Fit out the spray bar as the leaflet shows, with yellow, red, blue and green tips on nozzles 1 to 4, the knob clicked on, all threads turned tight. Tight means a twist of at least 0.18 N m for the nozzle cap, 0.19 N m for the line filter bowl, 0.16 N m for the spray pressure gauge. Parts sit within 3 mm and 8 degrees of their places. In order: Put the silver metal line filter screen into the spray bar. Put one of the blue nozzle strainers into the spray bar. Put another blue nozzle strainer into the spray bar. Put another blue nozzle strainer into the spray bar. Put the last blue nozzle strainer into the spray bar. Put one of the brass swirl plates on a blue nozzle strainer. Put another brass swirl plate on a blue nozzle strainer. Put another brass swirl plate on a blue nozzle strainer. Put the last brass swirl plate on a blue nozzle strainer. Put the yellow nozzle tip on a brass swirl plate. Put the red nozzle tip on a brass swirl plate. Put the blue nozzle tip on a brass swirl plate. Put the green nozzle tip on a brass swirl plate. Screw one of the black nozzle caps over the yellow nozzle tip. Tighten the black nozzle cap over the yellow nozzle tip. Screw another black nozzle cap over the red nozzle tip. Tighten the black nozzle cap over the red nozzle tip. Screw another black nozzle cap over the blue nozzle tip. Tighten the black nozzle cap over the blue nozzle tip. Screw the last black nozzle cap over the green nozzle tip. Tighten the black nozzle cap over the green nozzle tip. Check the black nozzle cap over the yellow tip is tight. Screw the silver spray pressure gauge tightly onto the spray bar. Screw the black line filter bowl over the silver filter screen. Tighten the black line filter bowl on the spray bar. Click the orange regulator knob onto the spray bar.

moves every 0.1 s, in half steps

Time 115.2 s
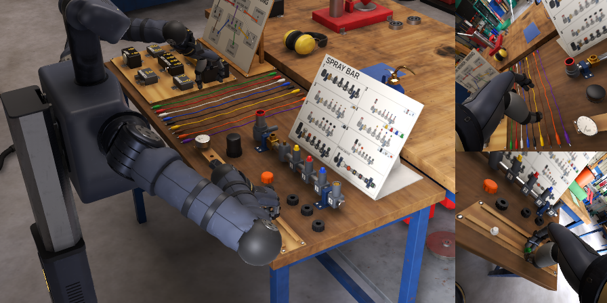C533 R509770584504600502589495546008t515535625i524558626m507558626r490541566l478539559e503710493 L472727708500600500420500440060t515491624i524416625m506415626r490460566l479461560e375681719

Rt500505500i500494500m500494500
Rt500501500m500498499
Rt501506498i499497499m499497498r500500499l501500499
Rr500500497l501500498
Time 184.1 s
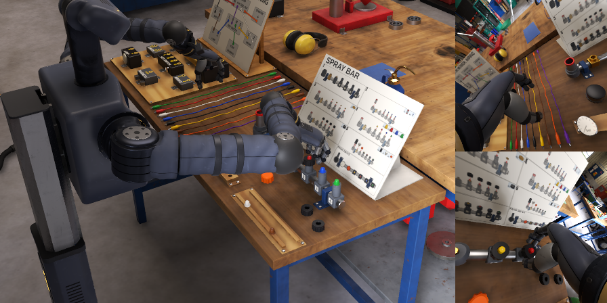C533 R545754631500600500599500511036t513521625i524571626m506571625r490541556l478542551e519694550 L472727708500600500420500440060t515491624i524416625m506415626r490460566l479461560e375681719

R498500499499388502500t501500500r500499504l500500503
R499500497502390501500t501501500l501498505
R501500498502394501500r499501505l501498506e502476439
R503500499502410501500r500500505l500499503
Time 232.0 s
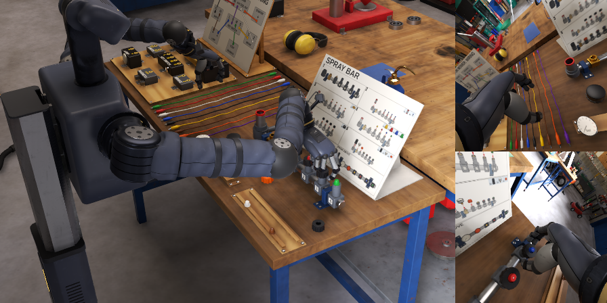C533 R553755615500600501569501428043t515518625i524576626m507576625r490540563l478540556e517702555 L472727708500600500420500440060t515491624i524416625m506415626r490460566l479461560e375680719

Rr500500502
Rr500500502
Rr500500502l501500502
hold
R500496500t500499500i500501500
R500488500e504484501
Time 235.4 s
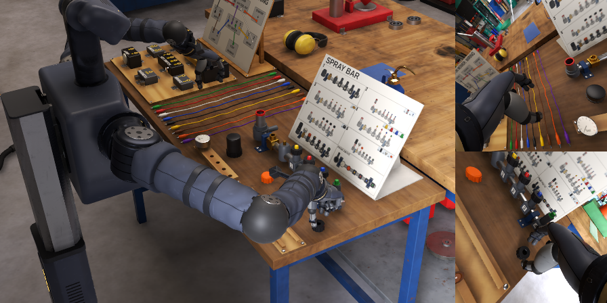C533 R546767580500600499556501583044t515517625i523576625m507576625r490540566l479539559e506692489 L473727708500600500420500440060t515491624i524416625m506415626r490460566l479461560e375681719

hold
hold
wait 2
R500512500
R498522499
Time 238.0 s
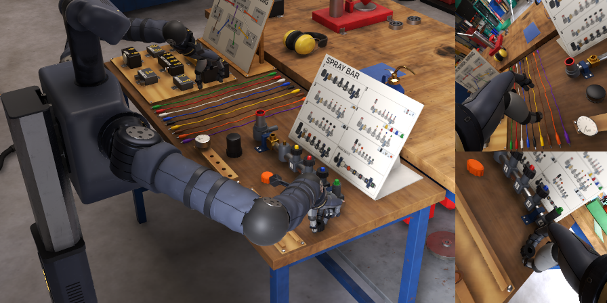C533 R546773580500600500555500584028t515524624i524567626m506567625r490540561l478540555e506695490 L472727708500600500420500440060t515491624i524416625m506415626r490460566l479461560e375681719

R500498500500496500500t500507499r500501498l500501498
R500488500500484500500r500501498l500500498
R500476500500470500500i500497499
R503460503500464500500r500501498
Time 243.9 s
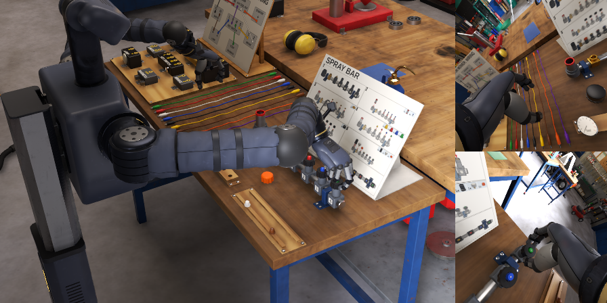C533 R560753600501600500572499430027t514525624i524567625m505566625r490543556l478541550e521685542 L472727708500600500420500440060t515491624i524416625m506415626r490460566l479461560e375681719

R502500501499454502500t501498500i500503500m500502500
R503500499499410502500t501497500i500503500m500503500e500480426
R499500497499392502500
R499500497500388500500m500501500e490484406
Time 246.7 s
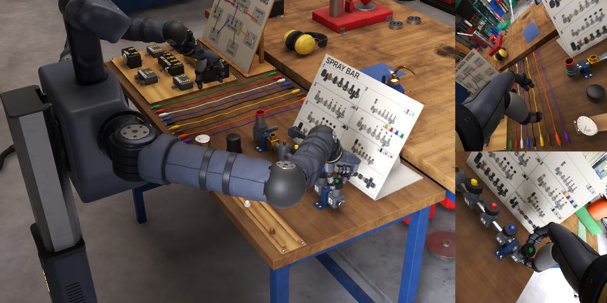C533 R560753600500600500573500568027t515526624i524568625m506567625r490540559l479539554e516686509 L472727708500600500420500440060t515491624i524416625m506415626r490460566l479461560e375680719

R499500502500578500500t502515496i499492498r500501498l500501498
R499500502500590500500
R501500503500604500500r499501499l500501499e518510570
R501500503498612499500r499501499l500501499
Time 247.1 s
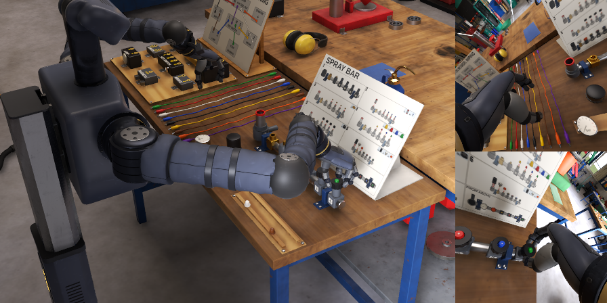C533 R560753600499600501599501516026t514525624i524567625m506566625r490541558l479540552e519687518 L472727708500600500420500440060t515491624i524416625m506415626r490460566l479461560e375681719

R501500503498614499500e515514598
R501500503498614499500
R501500503498610499500t503514497i499495499m500494498r500501499l500501499e502518600
R499500502497572501500t502506499i500498500m500497499
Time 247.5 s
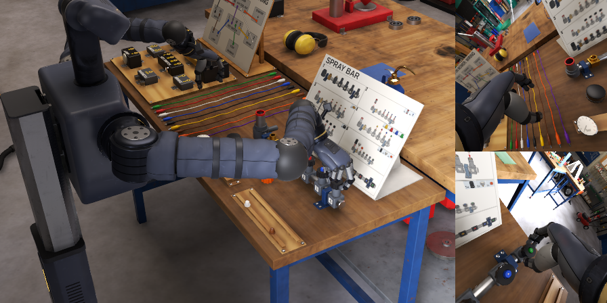C533 R560753600501600500574500433027t513525624i523567625m506566625r490542556l478542551e521691538 L472727708500600500420500440060t515491624i524416625m506415626r490460566l479461560e375680719

R499498502497522501500t501500500i500501500m500501500r500499500l500499500
R500500500499464502500t501498500i500502500m500501500r500499501l500499501
R500500500499416502500t501498500i500502500m500502500e501480429
R501500498499394502500i500502500
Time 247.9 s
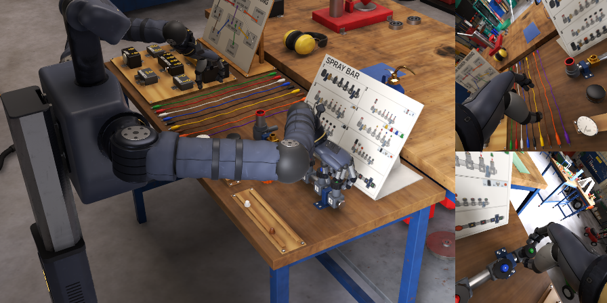C533 R561753600500600500593500463032t514522624i523569625m506569625r490541557l478541552e521690534 L473727708500600500420500440060t515491624i524416625m506415626r490460566l479461560e375681719

R498500499502390501500t500499500i500500499
R498500499502388501500i500499500e483486401
R499500497500388500500m500501500
R501498498500400500500i500501501r500500502l501500501e483482437
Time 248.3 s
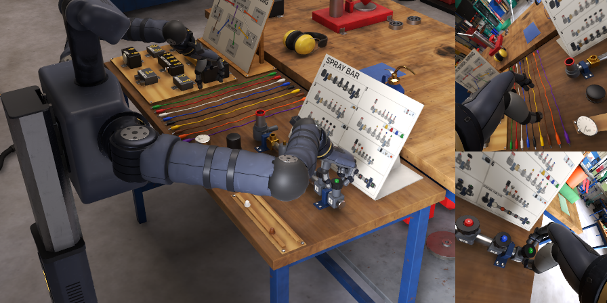C533 R560753600500600499590500543033t514522624i524569625m506570625r490541557l478541552e518687515 L472727708500600500420500440060t515491624i524416625m506415626r490460566l479461560e375680719

R498500499502414501500t501500500m500501500l501498503e490480463
R500498500501424503500i500501500m500501500
R503500499501430503500r500500502l501499502
R502500501502434501500l500500502
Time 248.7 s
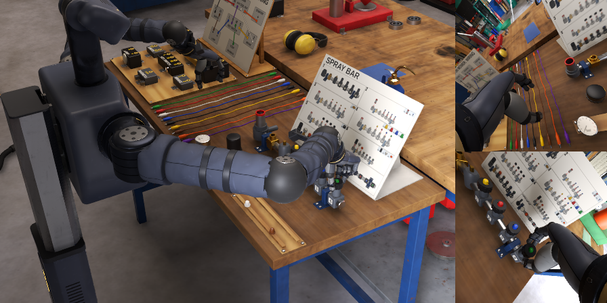C533 R560754600500600499554501584034t514522624i524570625m506571625r490541560l479539555e517684509 L472727708500600500420500440060t515491624i524416625m506415626r490460566l479461560e375681719

R502498501502436501500r500500502
R502498501502434501500t500501500i500501500r500500502l500500502e502538511
R502500501500428500500r500500502e500560519
R500500500500422500500r500500502l501500502e502570537
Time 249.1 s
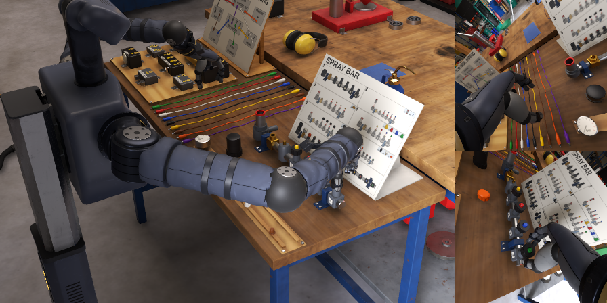C533 R560753600500600499506501600034t515522624i524571625m506571625r490541563l478539557e517691511 L472727708500600500420500440060t515491624i524416625m506415626r490460566l479461560e375681719

R498500499502438501500t500505500i500495500m500495500r500500504l501500503
R498502499502474501500i500495500
Rt501500500i500495500m500495500l500500501
Rt500502500i500499500m500499500
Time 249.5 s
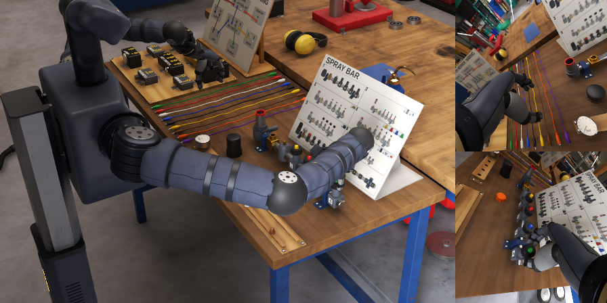C533 R560753600500600500487500599029t515523625i524568626m506568626r490541566l479539560e517697516 L473727708500600500420500440060t515491624i524416625m506415626r490460566l479461560e375681719

Rt501509498i500497499m500496498r500500499l500500499
Rt501516496i499494498m500493497r500500497l501500497
Rt501519495i499492498m500492497
Rr500500497l501500497
R500498500500506500500i499492498m500491497r500500497l501500497
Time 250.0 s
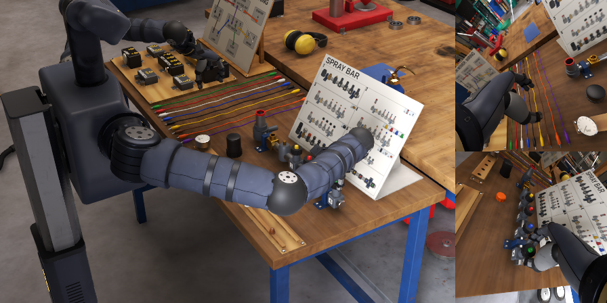C533 R560753600500600500487500599027t515526624i524567625m506567625r490541563l479539557e517697516 L473727708500600500420500440060t515491624i524416625m506415626r490460566l479461560e375681719

R500500500500534500500r500500497
R500500500498562499500r500500497l500500498
R500500500499574497500
R500500500501574498500t502517496m499491497r500501497l500501498
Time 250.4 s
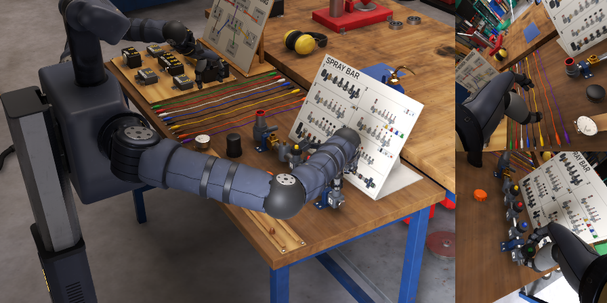C533 R560753600500600499525501597026t514526624i524567625m507567625r490540559l479539554e516694510 L472727708500600500420500440060t515491624i524416625m506415626r490460566l479461560e375681719

R500500500502572501500e493500483
R500500500501574503500
R500500500500578500500t503517495r499501498l500501499
R500500500498582499500
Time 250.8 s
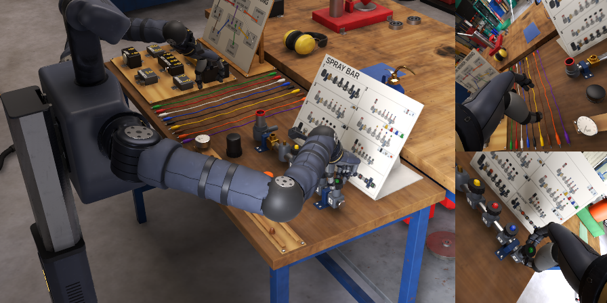C533 R560753600500600500572500570026t514526624i524567625m506567625r490541557l479540552e515695508 L473727708500600500420500440060t515491624i524416625m506415626r490460566l479461560e375680719

R502500501500588500500
R502500501500598500500r500501499l500501499e517510556
R502500501500608500500
R502500501498614499500
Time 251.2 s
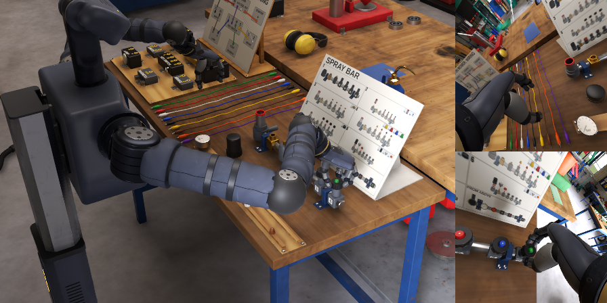C533 R560753600500600501600500506026t515525624i524566625m506567625r490542556l478542551e518698519 L472727708500600500420500440060t515491624i524416625m506415626r490460566l479461560e375681719

R502500501498614499500e512516606
R500500500497614501500
R500500500497594501500t502511498i499496499m500495498
R500500500497548501500t501502500i500499500m500499500
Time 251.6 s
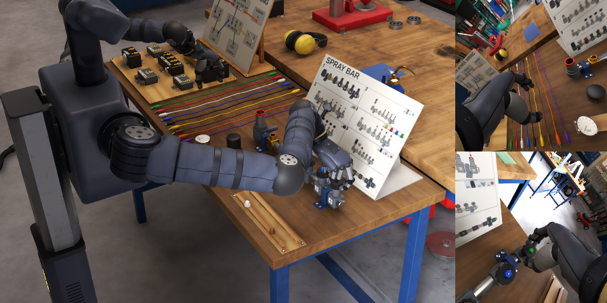C533 R560754600500600500575500433026t514525624i524566625m506567625r490543556l478542551e519702539 L472727708500600500420500440060t515491624i524416625m506415626r490460566l479461560e375680719

R500500500499494502500t501499500i500501500m500501500
R500500500499438502500t501498500i500503500m500502500e504484446
R500500500500402500500t501498500i500503500m500502500
R499500497500390500500
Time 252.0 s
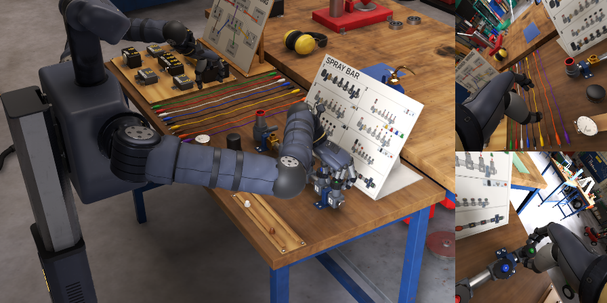C533 R561753600500600500593500463032t514522624i524569625m506569625r490543556l478542551e519699531 L472727708500600500420500440060t515491624i524416625m506415626r490460566l479461560e375681719

R499500497499388502500e488480401
R499500497499386502500
R498500499502392501500
R498500499502404501500i500501500m500502500r500498503l500499501e487480447
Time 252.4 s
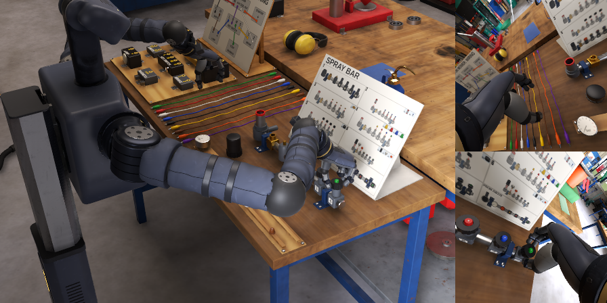C533 R560754600500600499591501543033t515522624i524570625m506570625r490543556l478542551e516696512 L472727708500600500420500440060t515491624i524416625m506415626r490460566l479461560e375680719

R501500498502414501500r500498506l500498505
R503498499502422501500t500501500r500500505l500499504e496484482
R503500499502426501500r500500503l501498504
R504498501502426501500i500501500r500500502l501499504
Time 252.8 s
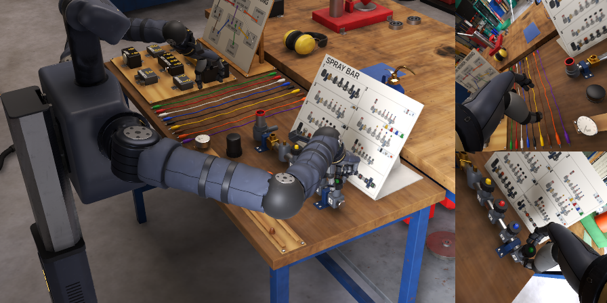C533 R560754600500600499551501586034t515522624i524571625m506572626r490541561l478540555e515693508 L472727708500600500420500440060t515491624i524416625m506415626r490460566l479461560e375680719

R502500501501426503500r500500502l501499504
R502498501502424501500r500500502
R500498500502422501500t500501500i500499500m500499500r500499503e506544544
R499498502502440501500t500505500i500495500m500495500
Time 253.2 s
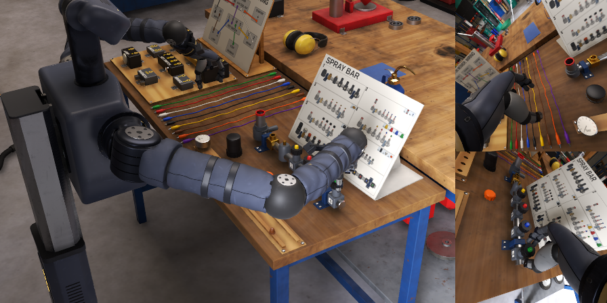C533 R561753600500600500497500600034t515523624i524571625m506571626r490541564l479539559e516698514 L472727708500600500420500440060t515491624i524416625m506415626r490460566l479461560e375681719

R498502499
R500500500501498498500t501500500i500495500m500494500
R500500500500506500500t500499500i499500500m500494500
R501502498500526500500t500507499i499497500m500498499
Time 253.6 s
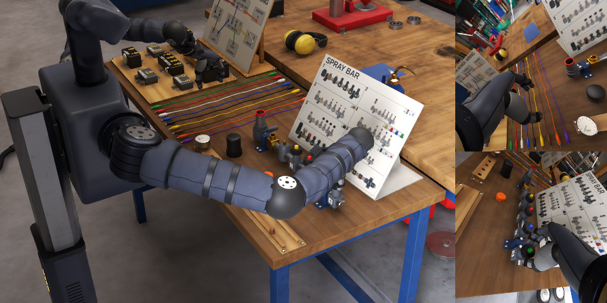C533 R560753600500600501487499599029t515523625i524568626m506566626r490540566l479539559e517700516 L472727708500600500420500440060t515491624i524416625m506415626r490460566l479461560e375681719

R501502498498556499500t501515497i499495499m500496498r500501498l500501498
R499502497498576499500t502519495i499493498m500495497r500500497l501500497
R498500499500580500500t503518495i499492497m500493497r500500497l501500497
R498500499502578501500t503518495i499491497m500492496r500500497l501500497e493498478
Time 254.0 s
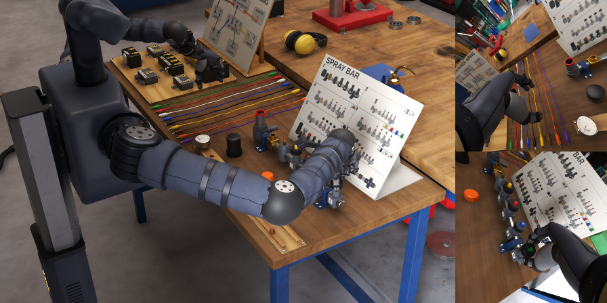C533 R560754600500600499535501594026t514526624i524568625m506567625r490540563l479539557e515698508 L472727708500600500420500440060t515491624i524416625m506415626r490460566l479461560e375681719

R499500502500578500500t503517496r500500497
R499500502500582500500r500500497l500500498
R499498502500586500500r500500497l500500498
R499500502500592500500
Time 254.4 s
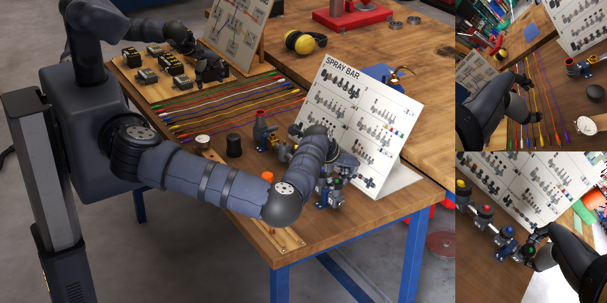C533 R560754600499600500577501564026t514526624i524567625m506567625r490540560l479539554e515699509 L472727708500600500420500440060t515491624i524416625m506415626r490460566l479461560e375681719

R499500502498602499500t504517495m500492497r500501498l500501498
R501498503498610499500
R501500503498612499500e516518596
R501500503498612499500t504518495m499492498r499501499l500501499
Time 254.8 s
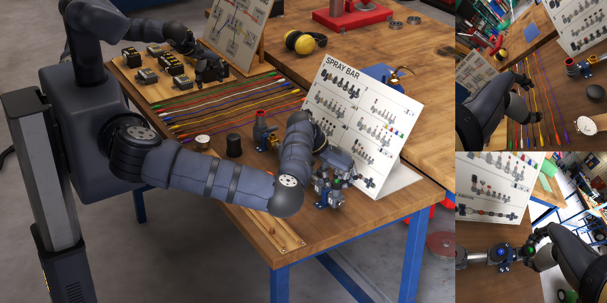C533 R560754600499600501598501483026t514525624i524567625m506566625r490541557l479540552e517704524 L472727708500600500420500440060t515491624i524416625m506415626r490460566l479461560e375681719

R501498503498614499500
R501498503498592499500t503510498i499496499m500496499
Rt501501500i500499500m501500500r501499501l500499501
R501498503497486501500t501499500i500502500m501502499e503490492
